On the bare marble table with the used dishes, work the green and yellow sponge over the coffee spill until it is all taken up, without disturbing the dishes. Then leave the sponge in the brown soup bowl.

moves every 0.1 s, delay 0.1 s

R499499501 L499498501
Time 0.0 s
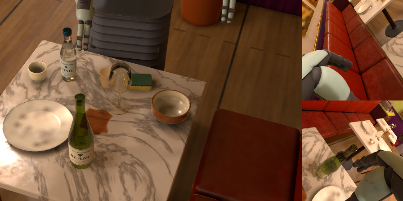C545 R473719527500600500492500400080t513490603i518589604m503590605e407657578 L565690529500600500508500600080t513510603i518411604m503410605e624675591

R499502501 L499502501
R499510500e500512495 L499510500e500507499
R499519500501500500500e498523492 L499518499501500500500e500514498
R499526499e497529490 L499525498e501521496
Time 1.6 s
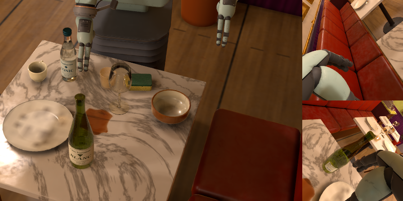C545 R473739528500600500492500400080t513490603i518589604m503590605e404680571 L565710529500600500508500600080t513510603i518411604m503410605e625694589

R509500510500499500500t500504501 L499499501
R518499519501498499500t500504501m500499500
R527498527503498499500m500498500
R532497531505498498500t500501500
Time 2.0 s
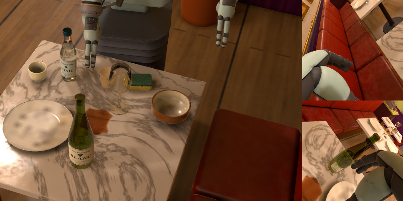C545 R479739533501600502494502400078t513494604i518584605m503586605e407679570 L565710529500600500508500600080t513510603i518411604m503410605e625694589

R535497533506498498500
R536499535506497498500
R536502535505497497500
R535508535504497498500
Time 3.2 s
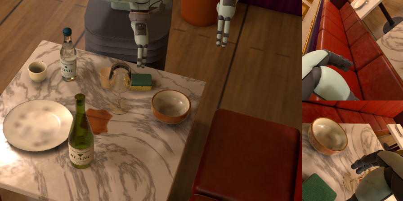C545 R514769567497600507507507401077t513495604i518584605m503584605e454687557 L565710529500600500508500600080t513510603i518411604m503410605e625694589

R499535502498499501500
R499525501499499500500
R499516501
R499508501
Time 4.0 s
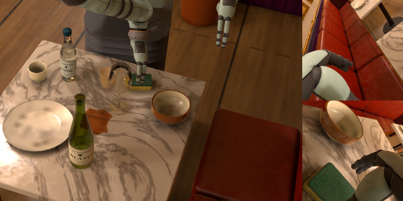C545 R513785567495600504509505401077t513495604i518584605m503584605e462699555 L565710529500600500508500600080t513510603i518411604m503410605e625694589

hold
R499497501
hold
hold
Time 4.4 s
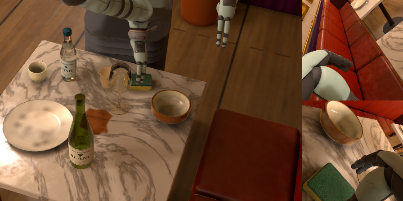C545 R513785567495600504509505401077t513495604i518584605m503584605e462699555 L565710529500600500508500600080t513510603i518411604m503410605e625694589

R500507502
R501515503
R501517503499500500500
R500517502
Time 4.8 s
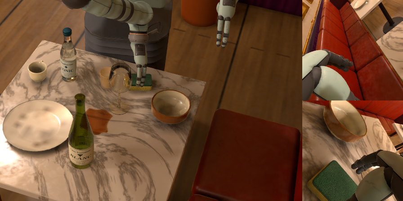C545 R514789567495600504509505401077t513495604i518584605m503584605e463701555 L565710529500600500508500600080t513510603i518411604m503410605e625694589

R500513501
R500508501
R499503501
R499500501
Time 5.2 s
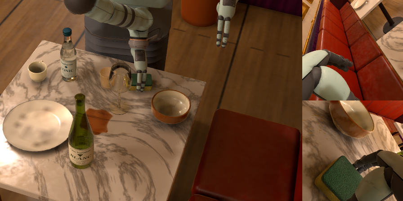C545 R514795568495600504509504401077t513495604i518584605m503584605e466706555 L565710529500600500508500600080t513510603i518411604m503410605e625694589

hold
hold
Rt500504500i500497500m500497500
Rt500509500i500491500m500492500
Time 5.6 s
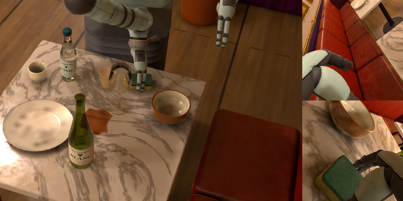C545 R514795568495600504509504401076t513495604i518584605m503584605e466706555 L565710529500600500508500600080t513510603i518411604m503410605e625694589

Rt500513500i500488500m500488500
Rt500512500i500488500m500488500
Rt500507500i500494500
Rt500505500i500497500m500499500
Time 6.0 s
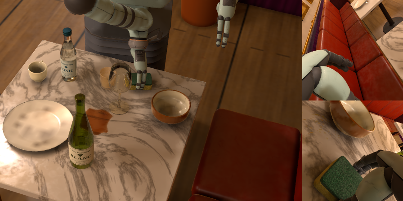C545 R514795568495600504509504401052t513507604i518572605m503572605e466706555 L565710529500600500508500600080t513510603i518411604m503410605e625694589

Rt500510500i500495500m500498500
Rt500511499i500493499m500497499
hold
Rt500509499i500494500m500495500
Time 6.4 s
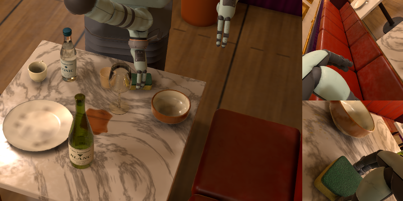C545 R514795568495600504509504401044t513513604i518568605m504570605e466706555 L565710529500600500508500600080t513510603i518411604m503410605e625694589

Rt500508499i500494500m500495500
Rt500508499i500494500m500495500
Ri500494499m500495499
R499497501t500504500i500496500m500497500
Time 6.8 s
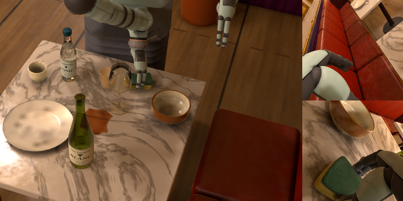C545 R514795568495600504509504401037t513516604i518565605m504567605e466706555 L565710529500600500508500600080t513510603i518411604m503410605e625694589

R499491501500499500500t500503500i500498500
R498483500t500502500
R496472500500498500500t500502500
R494461500500497500500i500499500e485464503
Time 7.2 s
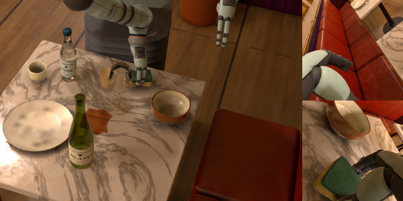C545 R514790567495600504510504401038t512515604i518564605m504566605e465703555 L565710529500600500508500600080t513510603i518411604m503410605e625694589

R490454499500496500500t500502500e479459506
R487451497500495501500
R485450494499495501500t501502500
R483451492499495501500
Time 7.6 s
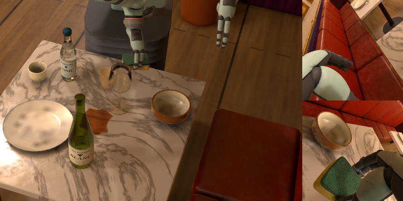C545 R509770566494600503517504402039t512514605i518565606m504566605e455686557 L565710529500600500508500600080t513510603i518411604m503410605e625694589

R481452490500495501500
R478454487500495501500
R476457483500493501500
R475460479500492501500
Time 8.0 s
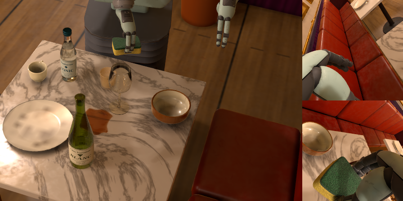C545 R500749560493600502525503403040t513513605i518565606m504566605e436672564 L565710529500600500508500600080t513510603i518411604m503410605e625694589

R473467473499492501500
R473475467499491501500i500499500
R474489461500490500500
R476503458500489500500
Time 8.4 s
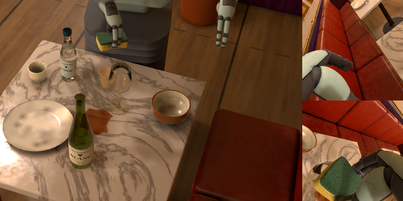C545 R489737547493600500539503408040t513513605i518565606m504566605e414670572 L565710529500600500508500600080t513510603i518411604m503410605e625694589

R480517459500490500500
R485527462500491500500
R489534465499492500500
R492538469499493499500
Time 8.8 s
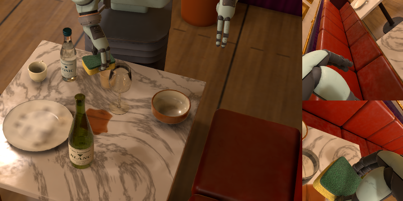C545 R481746528493600500552504415041t513513605i518566606m504566605e404680571 L565710529500600500508500600080t513510603i518411604m503410605e625694589

R494542474500493499500
R496545477500493500500
R498547479500494500500
R500547483500495499500
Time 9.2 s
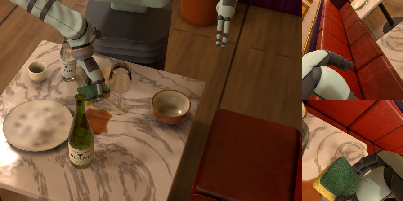C545 R479765516493600500561504421041t513513605i518566606m504566605e404692565 L565710529500600500508500600080t513510603i518411604m503410605e625694589

R500547487500496499500
R500546490500496499500
R501540494499497500500
R502533498499498500500
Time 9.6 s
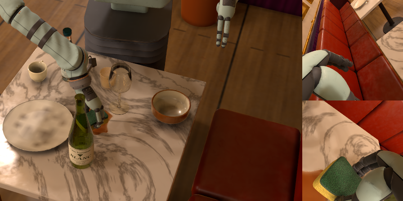C545 R479784510494600501565504424041t513513605i518566606m504566605e407707560 L565710529500600500508500600080t513510603i518411604m503410605e625694589

R501524500
R501515501500499499500
R500507501500499500500
R500501501
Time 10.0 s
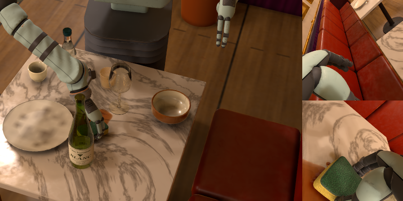C545 R479796509494600500567504426041t513513605i518566606m504566605e409715558 L565710529500600500508500600080t513510603i518411604m503410605e625694589

hold
hold
R496499507500501499500
R493499513500503499500
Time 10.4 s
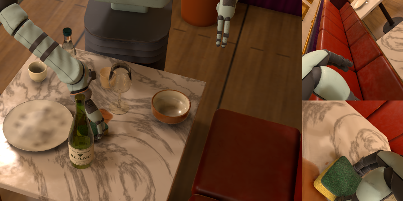C545 R479796509494600500567504426041t513513605i518566606m504566605e410715558 L565710529500600500508500600080t513510603i518411604m503410605e625694589

R494499516500503500500
R498499517500503500500
R499499517500503500500
R498499517
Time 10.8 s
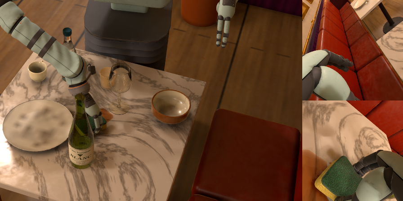C545 R477796516494600500564504423041t513513605i518566606m504566605e406715560 L565710529500600500508500600080t513510603i518411604m503410605e625694589

R496499517500501500500
R495499516
R495499516
R494499516
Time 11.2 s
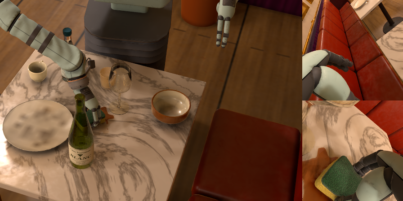C545 R476796522494600500562503422041t513513605i518566606m504566605e402716563 L565710529500600500508500600080t513510603i518411604m503410605e625694589

R493500515
R493500515
R492499515500498500500
R493499515500496500500
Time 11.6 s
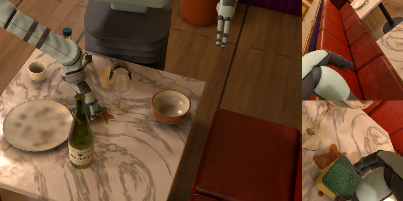C545 R473796529494600500563503422041t513513605i518566606m504566605e398716565 L565710529500600500508500600080t513510603i518411604m503410605e625694589

R499499515501494500500
R507499515501492500500
R512499511500490500500
R514499506500489500500
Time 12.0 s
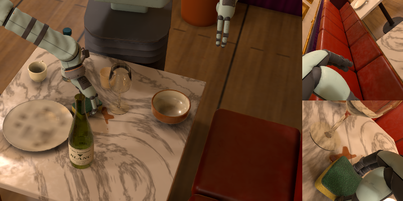C545 R473796535494600500571504429041t513513605i518566606m504566605e396715567 L565710529500600500508500600080t513510603i518411604m503410605e625694589

R510499497500490500500
R506499489500491500500
R505499485500493500500m500499500
R507499485500495500500
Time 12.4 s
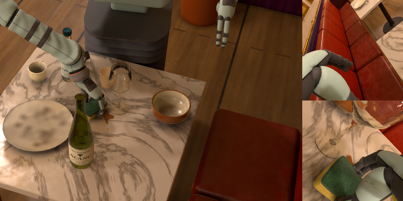C545 R478796532494600499580504441041t513512605i518566606m504566605e400713564 L565710529500600500508500600080t513510603i518411604m503410605e625694589

R509499487500496500500e516493490
R511499488499496500500
R512499490500497500500
R513499491500497500500
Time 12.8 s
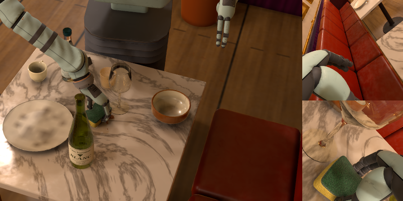C545 R482796526494600499584504446041t513512605i518566606m504566606e406711560 L565710529500600500508500600080t513510603i518411604m503410605e625694589

R513499491500497500500
R513499491
R511499490
R507499487
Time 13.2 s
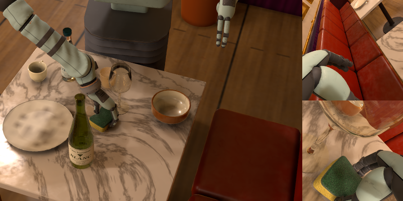C545 R488796522494600499586505449041t513512605i518566606m504566606e413709557 L565710529500600500508500600080t513510603i518411604m503410605e625694589

R500499482499503499500
R493499479499506500500
R487499481499509500500
R484499487500512500500
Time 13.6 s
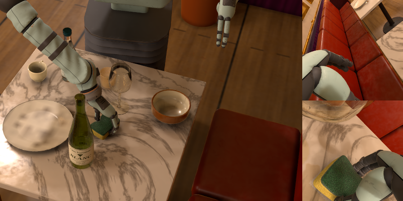C545 R487796513494600499582504443041t513512605i518566606m504566606e417710555 L565710529500600500508500600080t513510603i518411604m503410605e625694589

R480499499500512500500
R478499509499510500500
R482499514499507500500
R488499516500505500500
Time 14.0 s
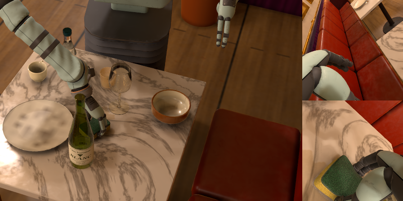C545 R479796513494600499572504431041t513512605i518566606m504567606e411710558 L565710529500600500508500600080t513510603i518411604m503410605e625694589

R494499517500503500500
R497499517
R497500517501499500500
R498500515501497500500
